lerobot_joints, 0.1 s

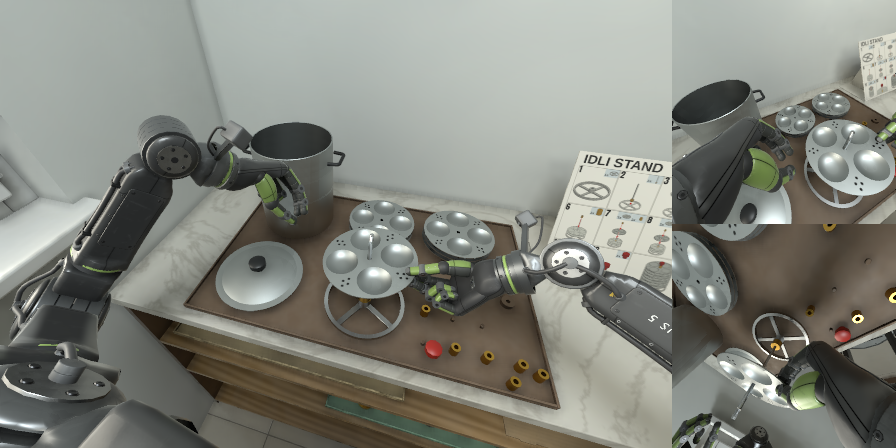R joints 66 38 -74 100 -70 55 -55, 439 32 1029, -18 98 -1, 5 0 -100, 0, tips 13 42 123, 20 53 125, 7 52 125, -10 43 56, -22 42 51. L joints 25 55 4 125 74 -87 46, 430 259 1100, 1 -50 -87, -100 -1 -1, 12, tips 15 -33 124, 24 -60 125, 6 -60 125, -10 -40 66, -22 -39 59. Torso joints 464. Base. Camera 99 34 1438, 67 29 -68, 40 -92 0
{"right_j1.pos": 66.2, "right_j2.pos": 38.4, "right_j3.pos": -73.8, "right_j4.pos": 99.9, "right_j5.pos": -70.0, "right_j6.pos": 55.5, "right_j7.pos": -54.7, "right_grip.pos": 0, "right_thumb_x.pos": 13.1, "right_thumb_y.pos": 41.7, "right_thumb_z.pos": 123.4, "right_index_x.pos": 19.7, "right_index_y.pos": 53.0, "right_index_z.pos": 124.7, "right_middle_x.pos": 7.3, "right_middle_y.pos": 52.0, "right_middle_z.pos": 125.1, "right_ring_x.pos": -9.9, "right_ring_y.pos": 43.0, "right_ring_z.pos": 55.5, "right_little_x.pos": -21.9, "right_little_y.pos": 42.0, "right_little_z.pos": 50.8, "left_j1.pos": 24.8, "left_j2.pos": 54.5, "left_j3.pos": 4.1, "left_j4.pos": 124.8, "left_j5.pos": 74.0, "left_j6.pos": -86.9, "left_j7.pos": 46.0, "left_grip.pos": 13, "left_thumb_x.pos": 14.7, "left_thumb_y.pos": -33.3, "left_thumb_z.pos": 124.2, "left_index_x.pos": 23.7, "left_index_y.pos": -60.3, "left_index_z.pos": 125.3, "left_middle_x.pos": 6.5, "left_middle_y.pos": -60.4, "left_middle_z.pos": 125.4, "left_ring_x.pos": -9.9, "left_ring_y.pos": -40.1, "left_ring_z.pos": 65.8, "left_little_x.pos": -21.7, "left_little_y.pos": -39.4, "left_little_z.pos": 59.2, "t1.pos": 463.7, "forward.pos": 0.0, "left.pos": 0.0, "turn_left.pos": 0.0}

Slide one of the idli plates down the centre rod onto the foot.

{"right_j1.pos": 63.8, "right_j2.pos": 37.4, "right_j3.pos": -76.4, "right_j4.pos": 98.0, "right_j5.pos": -74.1, "right_j6.pos": 54.1, "right_j7.pos": -56.2, "right_grip.pos": 0, "right_thumb_x.pos": 12.1, "right_thumb_y.pos": 76.6, "right_thumb_z.pos": 102.7, "right_index_x.pos": 19.7, "right_index_y.pos": 35.5, "right_index_z.pos": 116.1, "right_middle_x.pos": 4.4, "right_middle_y.pos": 35.2, "right_middle_z.pos": 114.1, "right_ring_x.pos": -10.0, "right_ring_y.pos": 43.2, "right_ring_z.pos": 55.3, "right_little_x.pos": -21.3, "right_little_y.pos": 41.1, "right_little_z.pos": 51.4, "left_j1.pos": 24.8, "left_j2.pos": 54.5, "left_j3.pos": 4.1, "left_j4.pos": 124.9, "left_j5.pos": 74.0, "left_j6.pos": -86.9, "left_j7.pos": 46.0, "left_grip.pos": 13, "left_thumb_x.pos": 14.6, "left_thumb_y.pos": -33.3, "left_thumb_z.pos": 124.2, "left_index_x.pos": 23.7, "left_index_y.pos": -60.5, "left_index_z.pos": 125.4, "left_middle_x.pos": 6.1, "left_middle_y.pos": -60.6, "left_middle_z.pos": 125.1, "left_ring_x.pos": -9.9, "left_ring_y.pos": -40.2, "left_ring_z.pos": 65.3, "left_little_x.pos": -21.5, "left_little_y.pos": -39.0, "left_little_z.pos": 59.2, "t1.pos": 463.7, "forward.pos": -0.1, "left.pos": -0.2, "turn_left.pos": 0.0}
